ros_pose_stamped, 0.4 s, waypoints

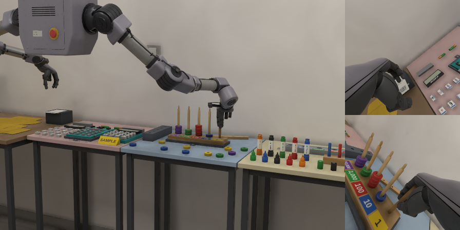R 564 -515 98, 22 13 -97, 85 46 26, 2, tips 15 40 123, 22 60 126, 5 54 125, -12 43 56, -28 40 51. L 442 461 243, 0 0 -100, -100 0 0, 48, tips 15 -15 124, 23 -78 125, 5 -78 125, -11 -40 66, -27 -38 59. Base. Camera -1507 -1339 526, 87 46 -17, 47 -88 1
right_pose: {position: {x: 0.5639, y: -0.5152, z: 0.0984}, orientation: {x: 0.509, y: 0.851, z: 0.112, w: 0.065}}
right_gripper: {position: 0.0023}
right_thumb: {thumb_x: 0.0149, thumb_y: 0.0399, thumb_z: 0.1235}
right_index: {index_x: 0.0216, index_y: 0.0600, index_z: 0.1260}
right_middle: {middle_x: 0.0050, middle_y: 0.0545, middle_z: 0.1252}
right_ring: {ring_x: -0.0118, ring_y: 0.0432, ring_z: 0.0559}
right_little: {little_x: -0.0277, little_y: 0.0401, little_z: 0.0509}
left_pose: {position: {x: 0.4416, y: 0.4606, z: 0.2432}, orientation: {x: 0.706, y: -0.708, z: 0.001, w: 0.001}}
left_gripper: {position: 0.0481}
left_thumb: {thumb_x: 0.0147, thumb_y: -0.0148, thumb_z: 0.1241}
left_index: {index_x: 0.0233, index_y: -0.0779, index_z: 0.1250}
left_middle: {middle_x: 0.0050, middle_y: -0.0780, middle_z: 0.1250}
left_ring: {ring_x: -0.0113, ring_y: -0.0403, ring_z: 0.0659}
left_little: {little_x: -0.0271, little_y: -0.0379, little_z: 0.0592}
base: {forward: 0.0000, left: 0.0000, turn_left: 0.000}

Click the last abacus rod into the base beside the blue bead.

right_pose: {position: {x: 0.5639, y: -0.5131, z: 0.1020}, orientation: {x: 0.510, y: 0.851, z: 0.111, w: 0.059}}
right_gripper: {position: 0.0000}
right_thumb: {thumb_x: 0.0167, thumb_y: 0.0470, thumb_z: 0.1208}
right_index: {index_x: 0.0205, index_y: 0.0519, index_z: 0.1236}
right_middle: {middle_x: 0.0050, middle_y: 0.0501, middle_z: 0.1233}
right_ring: {ring_x: -0.0117, ring_y: 0.0432, ring_z: 0.0559}
right_little: {little_x: -0.0273, little_y: 0.0394, little_z: 0.0516}
left_pose: {position: {x: 0.4390, y: 0.4621, z: 0.2434}, orientation: {x: 0.706, y: -0.708, z: 0.000, w: 0.001}}
left_gripper: {position: 0.0480}
left_thumb: {thumb_x: 0.0150, thumb_y: -0.0146, thumb_z: 0.1240}
left_middle: {middle_x: 0.0050, middle_y: -0.0778, middle_z: 0.1251}
left_ring: {ring_x: -0.0114, ring_y: -0.0403, ring_z: 0.0660}
left_little: {little_x: -0.0272, little_y: -0.0378, little_z: 0.0593}
base: {forward: -0.0001, left: 0.0000, turn_left: 0.000}
